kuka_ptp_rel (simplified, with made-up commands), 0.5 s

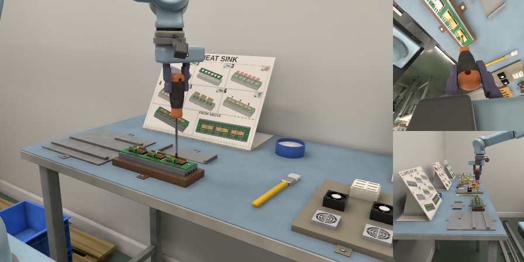R joints 42 9 19 97 -29 88 -111, 443 -182 215, 1 0 -100, 89 -45 1, 31. Torso joints 356. Base. Camera -156 -639 335, 81 52 -28, 54 -84 2

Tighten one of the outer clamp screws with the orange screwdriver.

PTP_REL {A1 3.94, A2 1.54, A3 3.29, A4 -1.36, A5 -1.03, A6 0.62, A7 -44.85}
GRIP(21.5)
